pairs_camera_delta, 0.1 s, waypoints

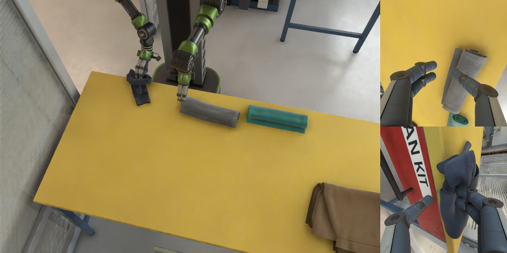R -255 -257 1884, -24 97 6, -18 1 -98, 39, tips 0 -28 145, 12 29 147, -12 27 147. L -28 -136 1648, -6 76 65, 23 -62 75, 26, tips 0 22 146, 12 -20 147, -12 -21 147. Base. Camera 2328, -3 -47 -88

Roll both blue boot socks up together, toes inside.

R: position x=+0 y=-1 z=-2 rotation rx=+0.2 ry=+0.0 rz=+0.0 grip=-9 thumb thumb_x=+0 thumb_y=+6 thumb_z=+0 index index_x=+0 index_y=-2 index_z=+0 middle middle_x=+0 middle_y=-6 middle_z=+0 | L: position x=+0 y=+1 z=+0 grip=-1 thumb thumb_x=+0 thumb_y=+0 thumb_z=+0 index index_x=+0 index_y=+0 index_z=+0 middle middle_x=+0 middle_y=+0 middle_z=+0 | base forward=+0 left=+0 turn_left=+0.0
